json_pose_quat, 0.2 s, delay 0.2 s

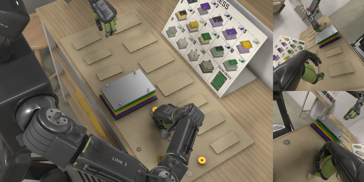R 430 -175 8, 0 0 -100, -18 98 0, 14, tips 17 27 106, 17 67 107, 6 44 74, -10 40 67, -22 39 59. L 437 267 129, 0 0 -100, -25 97 0, 30, tips 15 -25 125, 24 -69 126, 6 -70 126, -10 -40 66, -21 -39 60. Base. Camera 3 -709 1191, 30 50 -81, 85 -52 0
{"right": {"position": [0.430, -0.175, 0.008], "rotation": [0.002, 0.089, -0.996, -0.002], "gripper": 0.014, "thumb": [0.017, 0.027, 0.106], "index": [0.017, 0.067, 0.107], "middle": [0.006, 0.044, 0.074], "ring": [-0.010, 0.040, 0.067], "little": [-0.022, 0.039, 0.059]}, "left": {"position": [0.437, 0.267, 0.129], "rotation": [0.001, -0.128, 0.992, -0.002], "gripper": 0.030, "thumb": [0.015, -0.025, 0.125], "index": [0.024, -0.069, 0.126], "middle": [0.006, -0.070, 0.126], "ring": [-0.010, -0.040, 0.066], "little": [-0.021, -0.039, 0.060]}, "base": [0.000, 0.000, 0.000]}

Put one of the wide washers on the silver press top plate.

{"right": {"gripper": 0.006, "thumb": [0.017, 0.032, 0.106], "index": [0.017, 0.062, 0.107], "ring": [-0.011, 0.040, 0.066], "little": [-0.021, 0.039, 0.059]}, "left": {"gripper": 0.029, "thumb": [0.015, -0.025, 0.124]}}
